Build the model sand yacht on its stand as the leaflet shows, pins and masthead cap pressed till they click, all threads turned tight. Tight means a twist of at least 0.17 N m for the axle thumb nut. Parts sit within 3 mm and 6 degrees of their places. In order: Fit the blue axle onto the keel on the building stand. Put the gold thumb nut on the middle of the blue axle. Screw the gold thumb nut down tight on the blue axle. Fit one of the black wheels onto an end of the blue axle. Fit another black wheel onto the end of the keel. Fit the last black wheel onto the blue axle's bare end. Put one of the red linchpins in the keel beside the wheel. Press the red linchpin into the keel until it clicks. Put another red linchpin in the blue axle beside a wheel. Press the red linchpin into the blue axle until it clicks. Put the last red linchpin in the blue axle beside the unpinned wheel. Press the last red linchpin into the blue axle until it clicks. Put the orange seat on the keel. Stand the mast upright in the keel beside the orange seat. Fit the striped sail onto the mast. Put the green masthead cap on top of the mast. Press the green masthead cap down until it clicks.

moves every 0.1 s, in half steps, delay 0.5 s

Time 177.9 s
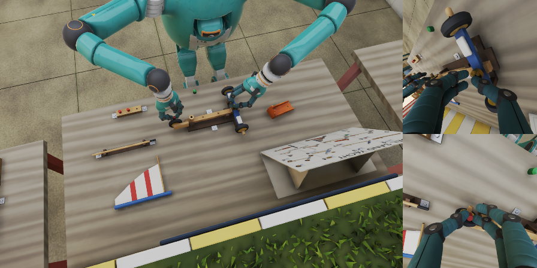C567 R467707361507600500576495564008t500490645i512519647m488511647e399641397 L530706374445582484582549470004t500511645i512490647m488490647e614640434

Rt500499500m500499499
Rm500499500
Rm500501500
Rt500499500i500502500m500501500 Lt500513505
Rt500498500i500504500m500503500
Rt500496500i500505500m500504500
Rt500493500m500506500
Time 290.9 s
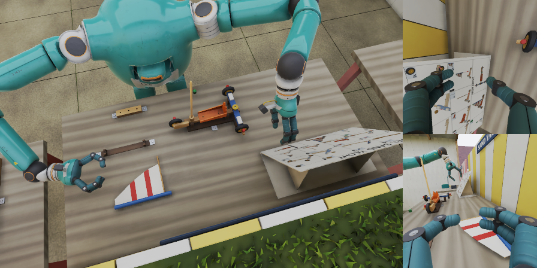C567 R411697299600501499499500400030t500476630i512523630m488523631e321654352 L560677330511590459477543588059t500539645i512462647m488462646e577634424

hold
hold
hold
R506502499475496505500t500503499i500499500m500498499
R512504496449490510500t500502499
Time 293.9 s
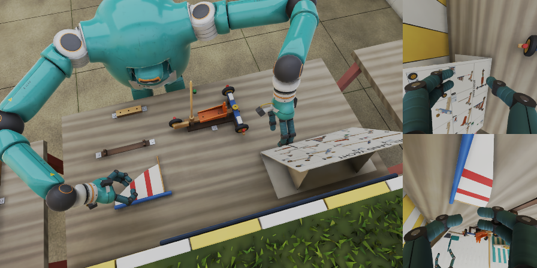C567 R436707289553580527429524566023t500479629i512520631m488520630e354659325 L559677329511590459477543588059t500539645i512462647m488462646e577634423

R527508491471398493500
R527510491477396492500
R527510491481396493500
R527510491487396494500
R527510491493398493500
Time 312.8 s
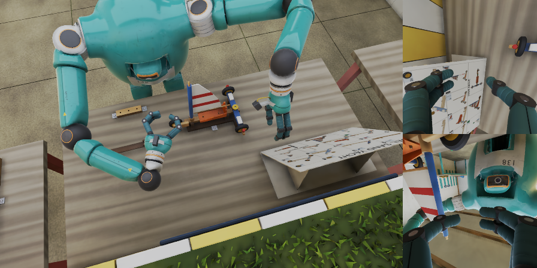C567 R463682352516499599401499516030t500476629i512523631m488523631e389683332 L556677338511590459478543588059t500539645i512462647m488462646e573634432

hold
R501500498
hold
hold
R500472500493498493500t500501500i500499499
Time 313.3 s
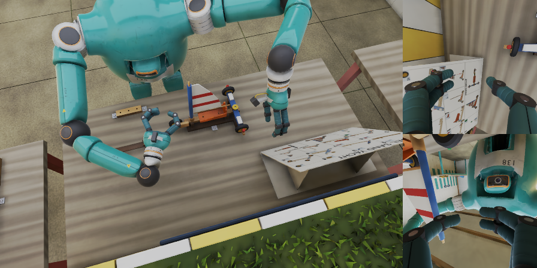C567 R463682352516498599401499516030t500476629i512523631m488523631e389683332 L556677338511590459477543588059t500539645i512462647m488462646e573634432

R500444500483496486500t500503499i500498499m500498499
R500420500474494478500t500501501i500499500m500499500
R500406500470494473500t500502499i500498499m500498499
R499394502468492472500t500504499i500497499m500497499
R499390502466492471500t500505497i500496498m500496498
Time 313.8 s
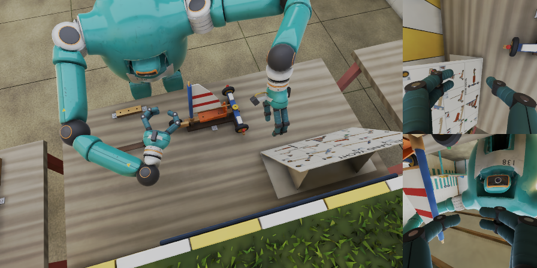C567 R463681352516499599401500516030t500476629i512523631m488523631e389681331 L556677338511590459477543588059t500539645i512462647m488462646e573634432

R501390503466492471500t500504499i500497499
R503394507465492470500t500497502i500502501m500501501
R512418529460484467500
R525452554455478466500e533430512
R534500572457474470500i500501501
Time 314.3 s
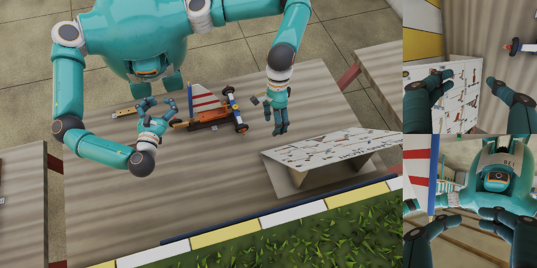C567 R463658352512522597403524507023t500480628i512520630m488521630e392663328 L556677338511590459477543588059t500539645i512462647m488462646e573634432

R538536582464474474500
R537556583469476478500
R537558583468476479500
R537558586468476479500
R537556586468476479500
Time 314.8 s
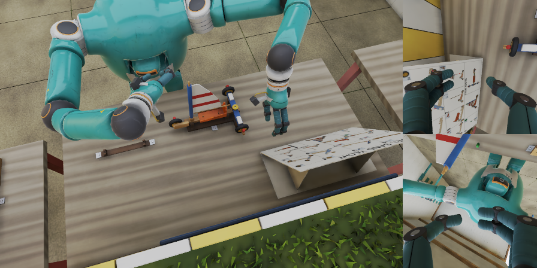C567 R466637360510553584416549479025t500478630i512521630m488520630e400644330 L556677338511590459477543588059t500539645i512462647m488462646e573634432

R537558583468476479500
R536560580467474481500
R529572569468472484500
R522584555468470484500
R513596532469468489500
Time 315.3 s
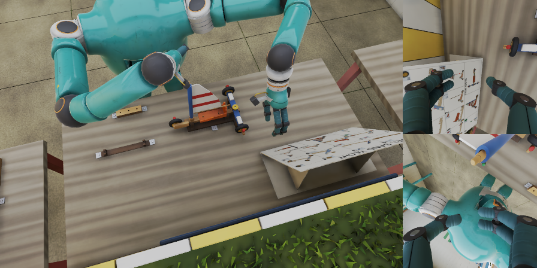C567 R477653382506575566435553445026t500478630i512521631m488521630e411644333 L556677338511590459477543588059t500539645i512462647m488462646e573634432

R506602513469466492500
R501606503470466495500
R499606502470466495500e525516516
R499604502469466497500
R499604502472468496500
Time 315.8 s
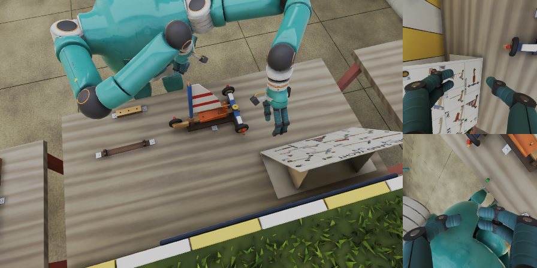C567 R485672400504591541461539416026t500478630i512521631m488521630e425645340 L556677338511590459477543588059t500539645i512462647m488462646e573634432

R499598502474472495500
R499588502478476498500
R499572502487486499500
R500552500496494500500
R500528500
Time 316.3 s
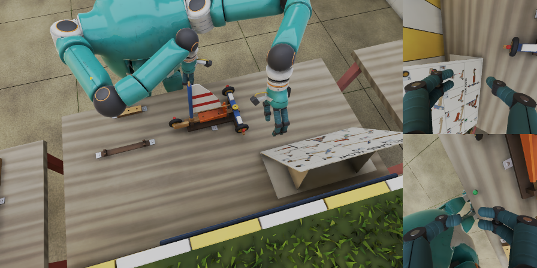C567 R485701401499599513492513401026t500478630i512521631m488521630e432651344 L556677338511590459477543588059t500539645i512462647m488462646e573634432

hold
R500500500
R500500500
hold
R507506500
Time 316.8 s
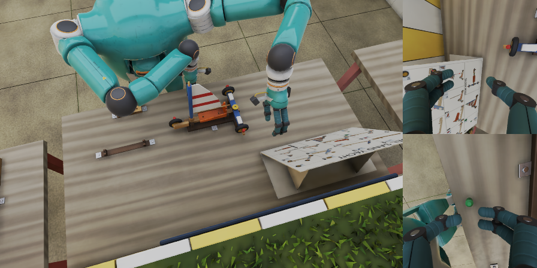C567 R485721401499600500508500400026t500478630i512521631m488521630e435657347 L556677338511590459477543588059t500539645i512462647m488462646e573634432

R512512500498502499500
R512520500
R507526500
R503524502501500498500
R502518501
R500510500
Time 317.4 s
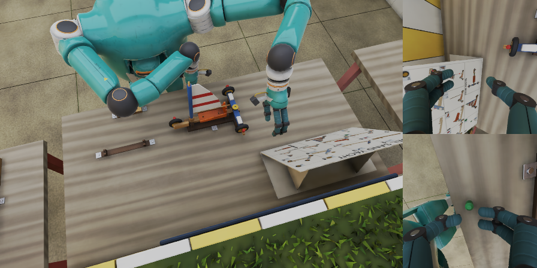C567 R487723401500600500507500400026t500478630i512521631m488521630e436658347 L556677338511590459477543588059t500539645i512462647m488462646e573634432

hold
hold
R500500500
Rt500505500i500496500m500496500
Rt500506500i500495500m500495500
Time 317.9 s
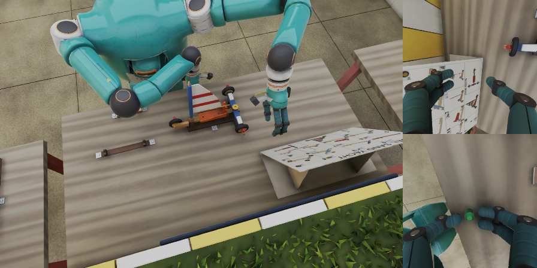C567 R488728401501600500506500400026t500478630i512521631m488521630e436661348 L556677338511590459477543588059t500539645i512462647m488462646e573634432

Ri500495500m500495500
Rt500503500i500495500m500495500
Rt500502500i500495500m500495500
Rt500503500i500495500m500495500
Rt500503500i500495500m500495500
Rt500499499i500500499m500495500
Rt500498499m500495500
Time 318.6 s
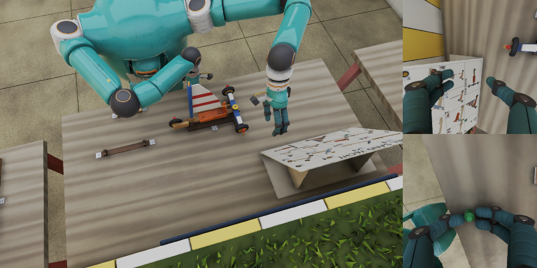C567 R488728401501600500506500400015t500484630i512516631m488515630e436661348 L556677338511590459477543588059t500539645i512462647m488462646e573634432

Rm500495500
Rt500503499i500498499m500500499
Rt500505498i500496499m500500499
Rt500505498i500495499m500500499
hold
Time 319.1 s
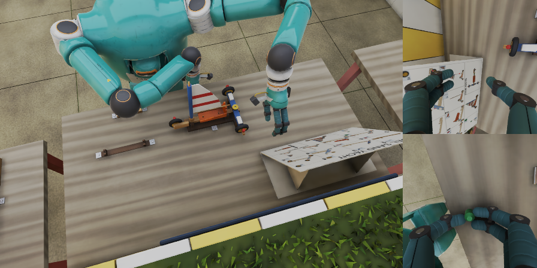C567 R488728401501600500506500400009t500484630i512513631m488508631e436661348 L556677338511590459477543588059t500539645i512462647m488462646e573634432

Ri500495498m500499499
Rt500503499
hold
R500498500i500495498m500499500
R500484500
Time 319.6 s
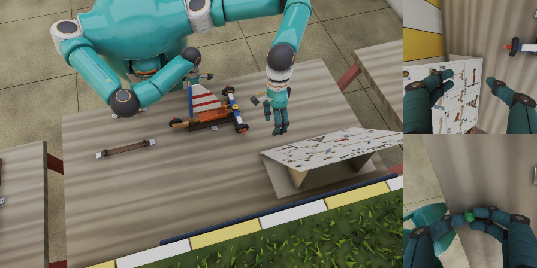C567 R488728401501600500506500400006t500486629i512513631m488506630e436661348 L556677338511590459477543588059t500539645i512462647m488462646e573634432

R500468500
R498450499500502500500
R498434496500506500500
R498418489499516502500
R496406483499526502500
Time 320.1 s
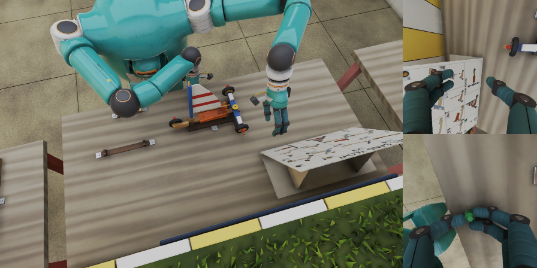C567 R488727401501600500506500400006t500486629i512513631m488505629e436660348 L556677338511590459477543588059t500539645i512462647m488462646e573634432

R496398481500530500500
R495396478500532500500i500494497
R496398473500532500500
R495400468500532500500
R491404459500534500500
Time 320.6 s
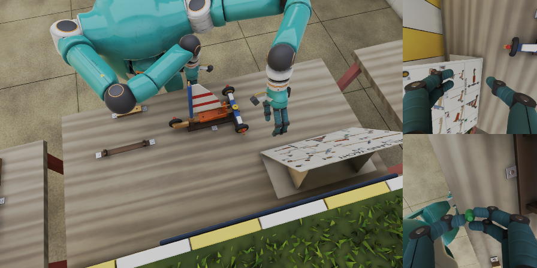C567 R487707399500600500495500400005t500486629i512513631m488505629e435650346 L556677338511590459477543588059t500539645i512462647m488462646e573634432

R488406452499534502500e457422496
R489408450499532502500e457422501
R490406449500532500500e455422507
R489408447500532500500e455426511
R489406447500532500500e462436514
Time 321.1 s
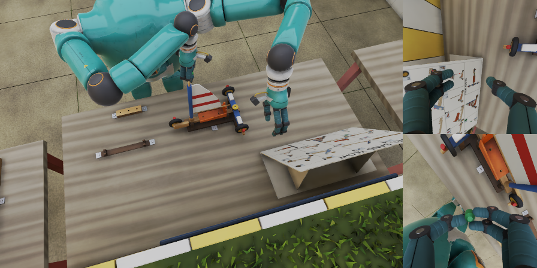C567 R485680391501600500465500406005t500486629i512512631m488505629e428634344 L556677338511590459477543588059t500539645i512462647m488462646e573634432

R490408449500532500500e471452515
R490416449500532500500e474452519
R490452446500534500500e468460513
R488488445498534499500
R490518456500526500500
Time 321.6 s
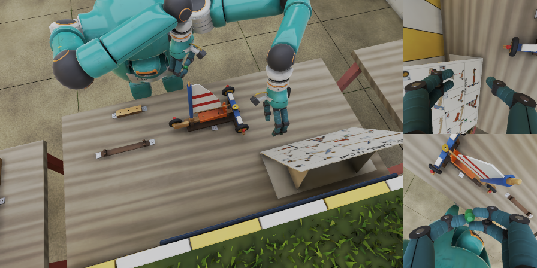C567 R482654377500600500439500421005t500486629i512512631m488505629e416614346 L556677338511590459477543588059t500539645i512462647m488462646e573634432

R494528472499516502500
R499520487
R499508497
hold
R500500500
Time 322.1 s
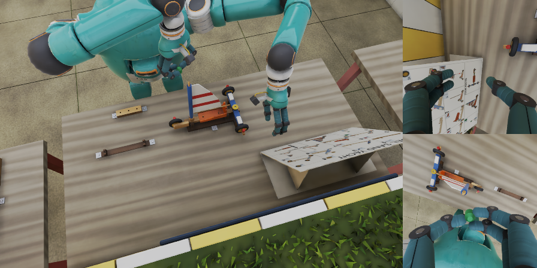C567 R479644363501600500419501442005t500486629i512512631m488505629e409607347 L556677338511590459477543588059t500539645i512462647m488462646e573634432

R503500499
R516504505
R527510510
R531510511
R526508507
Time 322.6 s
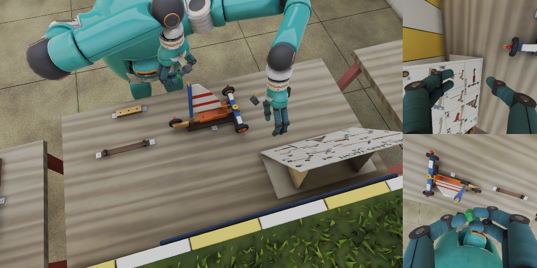C567 R478647361500600500417500444005t500486629i512512631m488505629e408609346 L556677338511590459477543588059t500539645i512462647m488462646e573634432

R516506505
hold
Rt500503500i500493496
hold
hold
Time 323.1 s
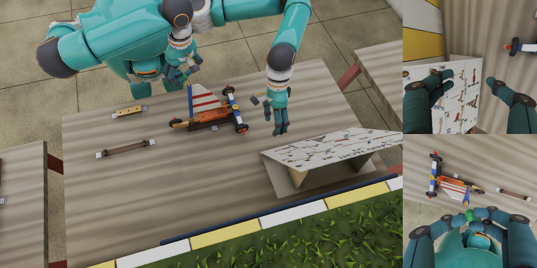C567 R484649363500600500417500444005t500486629i512512631m488505629e414609348 L556677338511590459477543588059t500539645i512462647m488462646e573634432

R502500497
R503500492
R504500491
R504502493
R503504495
